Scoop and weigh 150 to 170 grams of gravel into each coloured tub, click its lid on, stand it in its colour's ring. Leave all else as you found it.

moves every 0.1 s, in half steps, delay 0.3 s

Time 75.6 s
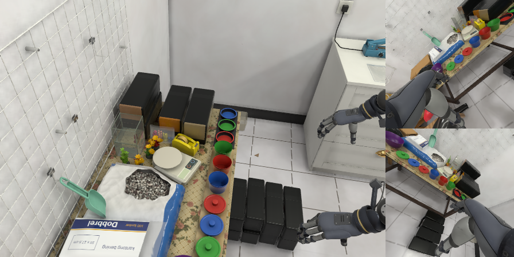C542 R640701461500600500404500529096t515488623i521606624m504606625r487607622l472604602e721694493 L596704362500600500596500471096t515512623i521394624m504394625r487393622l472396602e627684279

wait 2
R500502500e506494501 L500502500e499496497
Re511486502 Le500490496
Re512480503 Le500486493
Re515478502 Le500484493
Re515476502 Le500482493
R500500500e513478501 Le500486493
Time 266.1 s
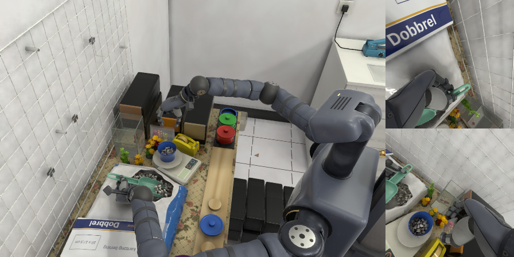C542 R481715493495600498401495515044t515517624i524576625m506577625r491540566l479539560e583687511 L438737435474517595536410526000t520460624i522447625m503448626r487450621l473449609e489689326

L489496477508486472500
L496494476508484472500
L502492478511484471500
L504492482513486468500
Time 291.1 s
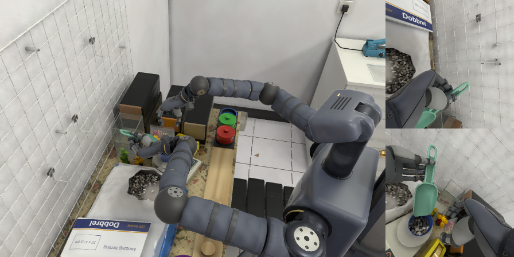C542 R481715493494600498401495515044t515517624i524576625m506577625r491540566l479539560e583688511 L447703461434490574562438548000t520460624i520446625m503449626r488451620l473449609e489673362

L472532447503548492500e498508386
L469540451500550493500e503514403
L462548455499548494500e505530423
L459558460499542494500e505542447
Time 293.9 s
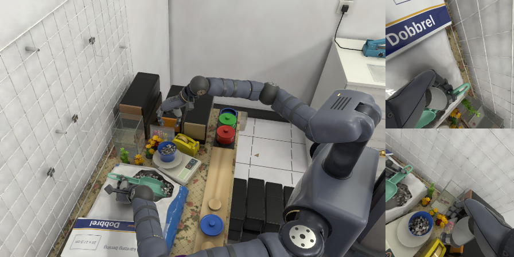C542 R481715493495600498401495515044t515517624i524576625m506577625r491540566l479539560e583688511 L438737437476517596540412526000t520460624i521447625m503449626r488451620l473449609e488688327

L490498475509486475500
L495494474509484475500
L503488476510482476500
L509482482514480478500
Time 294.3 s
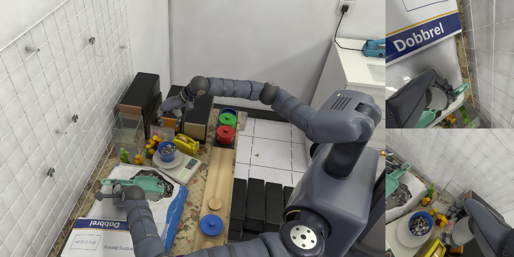C542 R481715493495600498401495515044t515517624i524576625m506577625r491540566l479539560e583688511 L434738432469519593521406526000t520460624i521447625m503449626r489451620l473449609e489686326

L513478494515478483500
L517472511514478490500
L519464530508476498500
L519460545505476508500
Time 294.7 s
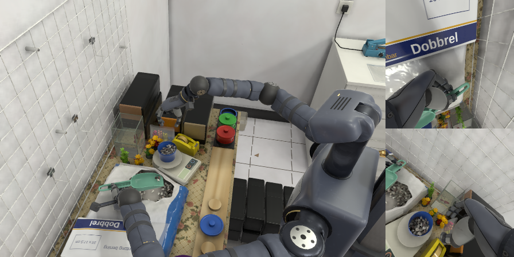C542 R481715493495600498401495515044t515517624i524576625m506577625r491540566l479539560e583688511 L434736427460517590501402519000t520460624i521447625m503449626r489451620l473449609e490686321

L516466543504480509500
L512476531503486507500
L505488515501492503500
hold
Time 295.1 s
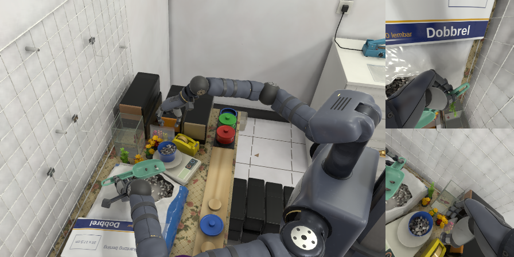C542 R481715493495600498401495515044t515517624i524576625m506577625r491540566l479539560e583688511 L437728434444511582497401512000t520460624i521447625m503449626r489451620l473449609e488683326

L500500500
hold
hold
hold
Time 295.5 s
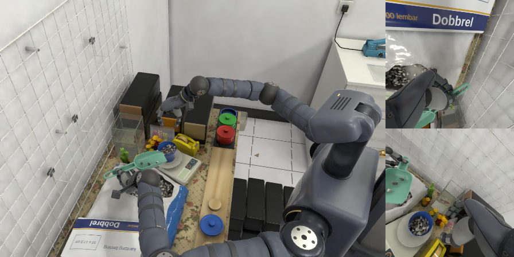C542 R481715493495600498401495515044t515517624i524576625m506577625r491540566l479539560e583688511 L438725436439510579499401511000t520460624i521447625m503449626r489451620l473449609e488683328

Lt497472486i499521490m502508496r500503498
hold
hold
hold
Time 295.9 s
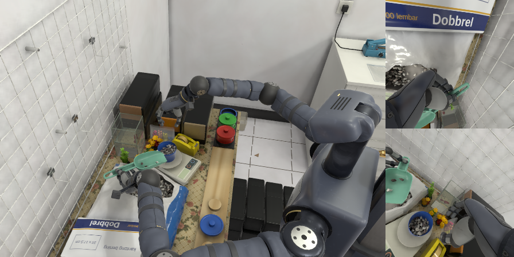C542 R481715493495600498401495515044t515517624i524576625m506577625r491540566l479539560e583688511 L438726436439510579499401511000t520460624i521447625m503449626r489451620l473449609e488683328

Lt497472486i500520490
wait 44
L500496507499498502500
L501494517497496505500
L502490532495494509500e495490539
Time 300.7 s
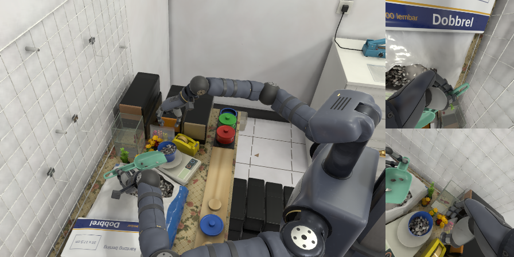C542 R481715493495600498401495515044t515517624i524576625m506577625r491540566l479539560e583688511 L438726436440510579498401511000t519460624i520447625m504449626r489451620l473449609e488683328

L503488542494492510500e495488551
L502484550493488512500e495492570
L501484555492486514500e498494576
L505480553489488517500e501490574
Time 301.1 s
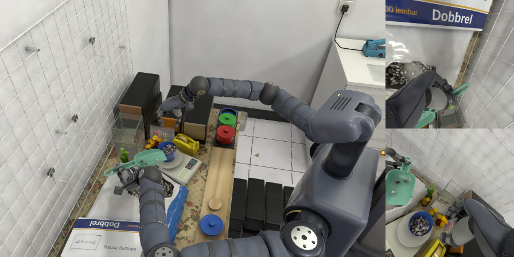C542 R481714493495600498401495515044t515517624i524576625m506577625r491540566l479539560e583688511 L438724441437509577503401514000t519460624i520447625m504449626r489451620l473449609e487682336

L509480543487492520500e504488561
L509476531486494522500e506482551
L511472521484496526500e506484539
L516474512485498528500e506484532
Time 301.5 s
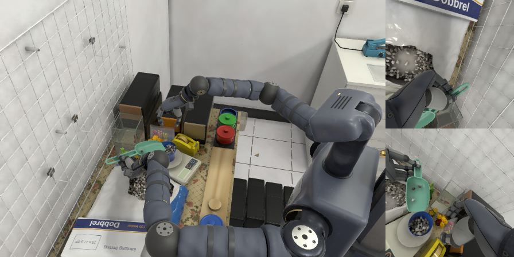C542 R481715493495600498401495515044t515517624i524576625m506577625r491540566l479539560e583687511 L438721451430507571510403520000t519460624i520447625m504449626r489451620l473449609e487680348

L519474512485500528500e507482528
L517476511485500524500
L515478509487500520500
L515484507489500517500
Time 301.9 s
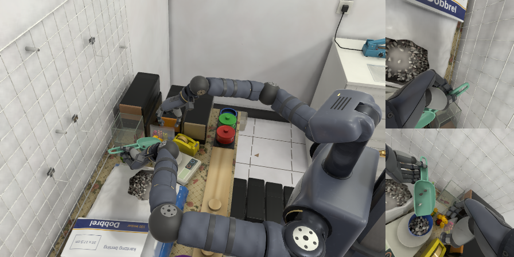C542 R481715493495600498401495515044t515517624i524576625m506577625r491540566l479539560e583687511 L440715456427502568527409531000t519460624i520447625m504449626r489451620l473449609e488677357

L513486506491500515500
L509486505493500512500
L509490505494500510500
L509490505495498511500
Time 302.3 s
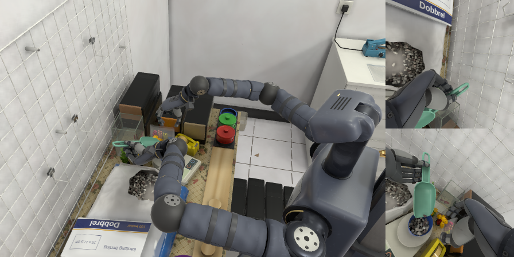C542 R481715493495600498401495515044t515517624i524576625m506577625r491540566l479539560e583688511 L444710458428497569542419541000t519460624i520447625m504449626r489451620l473449609e489674362

L510490506494498510500
L510488506493500512500
L512486507492500514500
L515484507492500514500
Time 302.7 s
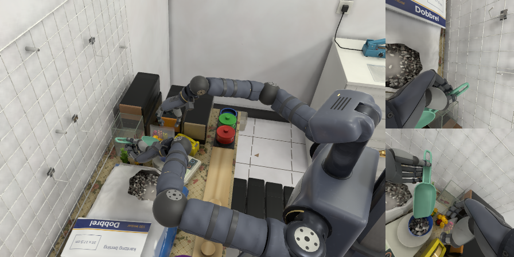C542 R481715493495600498401495515044t515517624i524576625m506577625r491540566l479539560e583688511 L446708459427494569549425545000t519460624i520447625m504449626r489451620l473449609e490672365

L515484507493500512500
L510488506495500509500
L505494503497500505500
L502498501
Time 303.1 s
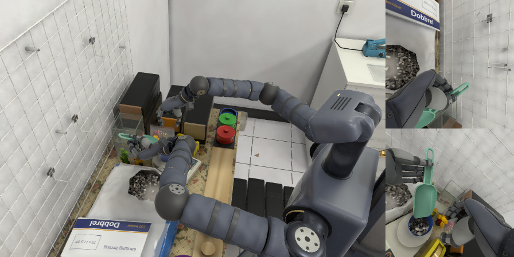C542 R481715493495600498401495515044t515517624i524576625m506577625r491540566l479539560e583688511 L448705460428492569555432549000t519460624i520447625m504449626r489451620l473449609e491671368

hold
hold
L494494499502504501500
L485490493503508499500
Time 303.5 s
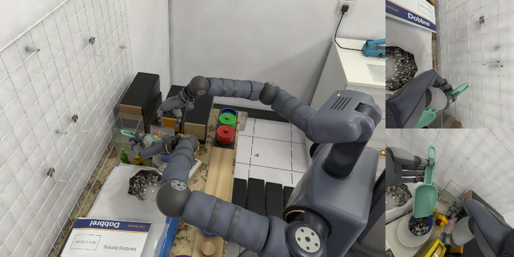C542 R481715493495600498401495515044t515517624i524576625m506577625r491540566l479539560e583688511 L450704461429490570558436550000t519460624i520447625m504449626r489451620l473449609e492670369

L469488478502514497500
L454488464502520497500
L443492444502522497500
R500500496 L440498430503524495500e488494394
R507504485 L439502424503524495500e495496391
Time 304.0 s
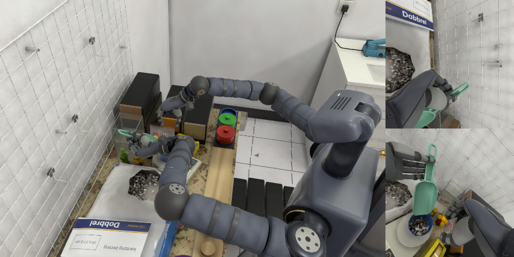C542 R481715493494600498401495515044t515517624i524576625m506577625r491540566l479539560e583688511 L445702459434490575561434545000t519460624i520447625m504449626r489451620l473449609e489669360

R515506472 L440504423501524494500
R526514446 L444504423500522496500
R536520423501498498500 L450502422501520498500
R541522410 L463500423500516504500
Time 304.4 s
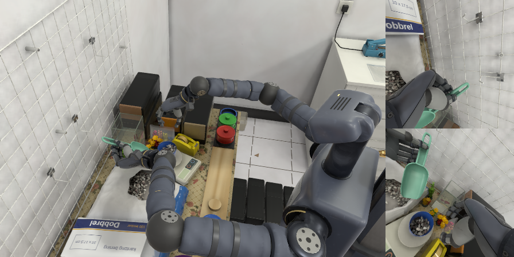C542 R482715492494600498401495515044t515517624i524576625m506577625r491540566l479539560e583688511 L434702447446490583565432534000t519460624i520447625m504449626r489451620l473449609e488669343

R544522410 L477496423498510511500
R542522413499498497500e493504496 L492494425496506514500e520538423
R540522416 L499492429497504517500e521570424
R539520418e490500494 L501494430498502518500e527592425
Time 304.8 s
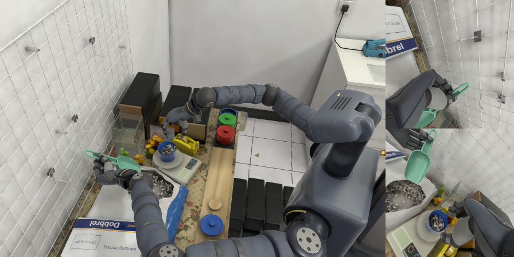C542 R489719478495600499401495514044t515517624i524576625m506577625r491540566l479539560e585690512 L424702430458490590568431524000t519460624i520447625m504449626r489451620l473449609e490671323

R539520418501498498500e476510485 L499492429498500518500e535594435
R540522416e472514480 L498490431498500518500t496472486r500502499e536584445
R540524412499498497500 L499490441498500518500e536564454
R542522409499498497500 L500492455499500513500e528540466
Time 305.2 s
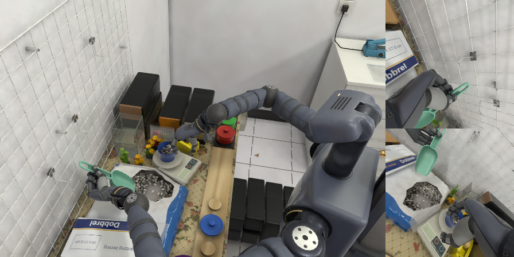C542 R499724458496600499401496513044t515517624i524576625m506577625r491540566l479539560e582692510 L424700413463488592577441524000t519460624i520447625m504449626r489451620l473449609e497689304

R545524408500498496500 L500494474e517522480
R545524408 L501496491501500503500e507510493
R543522407 Le503506499
R543524407501498498500
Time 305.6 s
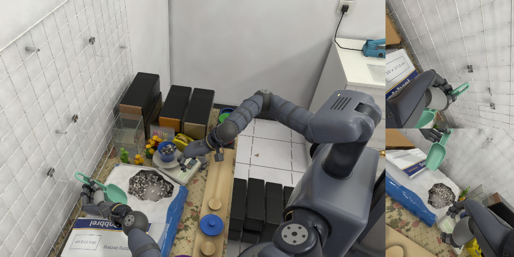C542 R508729438497600499401497512044t515517624i524576625m506577625r491540566l479539560e574695504 L424699401464486592583450525000t519460624i520447625m504449626r488450620l473449609e503698296

R543524407
R539528414499498497500
R527534425
R515536441
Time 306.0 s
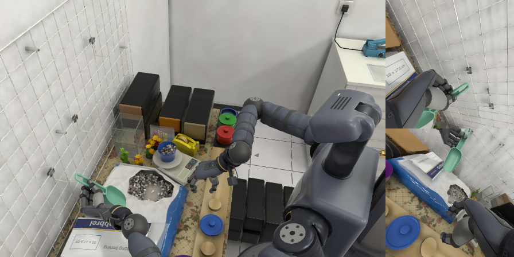C542 R516733421498600500401498511044t515517624i524576625m506577625r491540566l479539560e566697495 L424699401464485592583451525000t519460624i520447625m504449626r488450620l473449609e503699296

R506536459
R500530477
R498518487
hold
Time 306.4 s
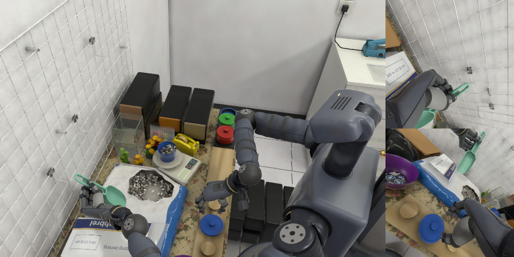C542 R523740405499600500401500511044t515517624i524576625m506577625r491540566l479539560e557702483 L424699401464485592583451525000t519460624i520447625m504449626r488450620l473449609e503699296

hold
hold
L493500500
R500500500 L485502502t496474487i500518491m501508496r501503499
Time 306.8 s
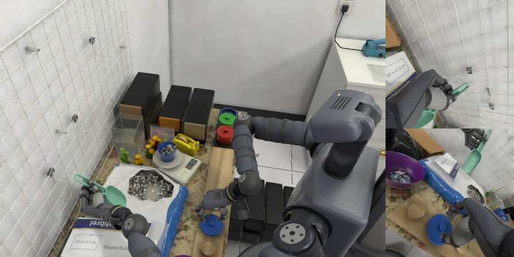C542 R523744401500600500401500511044t515517624i524576625m506577625r491540566l479539560e556705479 L424699401464485592583451525000t519460624i520447625m504449626r488450620l473449609e503699296

L476504504
L471506505t495475488i500518492m500507497
L469508504r500502499
L474510505t495476489i500517493
L479514504501500503500i502516493m501507496e495520516
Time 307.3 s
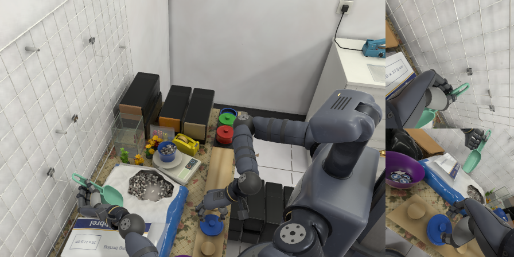C542 R523744401500600500401500511044t515517624i524576625m506577625r491540566l479539560e556705479 L420699401464485592584451524000t519460624i520447625m505448626r489450620l473449609e502700299

Re497492501 L482516503e499524513
R500508500 L482518503500500504500e499524513
R503518499 L482512503499502506500t497476489i496519491r501504498e496516514
R503528499501500498500 L483512504499502506500e498522515
